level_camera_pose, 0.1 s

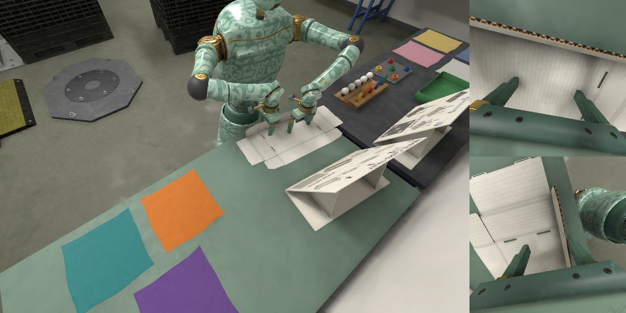R 153 760 693, -1 100 0, -46 -1 89, 72. L 330 803 738, 1 100 -1, 88 0 47, 110. Base. Camera 818, 0 82 57, 100 0 0
R538690423499600500454499589072 L582701435501600499588500547110 B500500500

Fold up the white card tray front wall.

R537692427499600501453499588049 L583704435501600500589500546110
